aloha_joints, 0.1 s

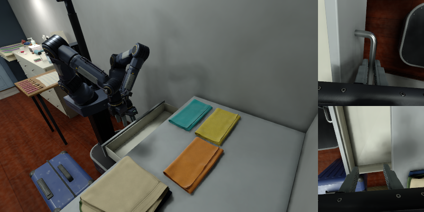R joints -9 36 -3 94 -23 53 -67, 507 -177 987, 3 0 -100, 100 -4 3, 50. L joints -15 71 14 118 -112 39 41, 361 11 777, 25 0 -97, -97 0 -25, 12. Torso joints 575. Base. Camera 1169 -576 1600, -55 60 -58, 77 64 -8
[-0.258, 1.231, 0.242, 2.063, -1.958, 0.688, 0.709, 0.11, -0.160, 0.634, -0.056, 1.632, -0.404, 0.920, -1.168, 0.46, 0.575, 0.000, 0.000, 0.000]

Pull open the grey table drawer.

[-0.262, 1.234, 0.250, 2.086, -1.950, 0.687, 0.715, 0.06, -0.160, 0.634, -0.056, 1.633, -0.404, 0.919, -1.168, 0.46, 0.575, 0.000, 0.000, 0.000]
